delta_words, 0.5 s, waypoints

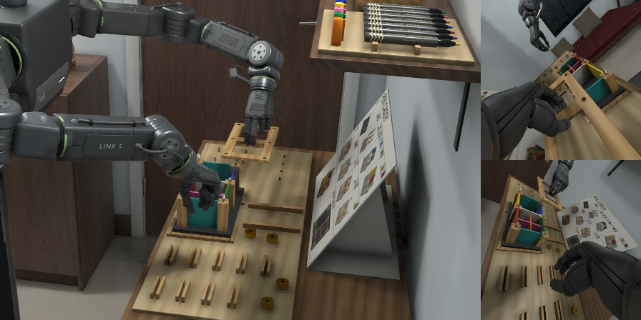R -56 708 1227, 0 100 0, 74 0 67, 16, tips 13 25 104, 20 54 105, 5 53 105, -8 33 55, -18 33 50. L 55 722 1588, -2 100 -3, 14 3 99, 17, tips 11 -26 104, 19 -55 105, 5 -56 105, -9 -36 47, -18 -35 43. Base. Camera 868, 2 44 90, 100 -4 0

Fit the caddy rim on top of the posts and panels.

R right 0 open 1t500500500m500501500r500500500l500500500 L left 68 down 1 near 92 cw 1 tipleft 1 close 15t502483494i499510497m500509496r500501500l501501501 B500500500
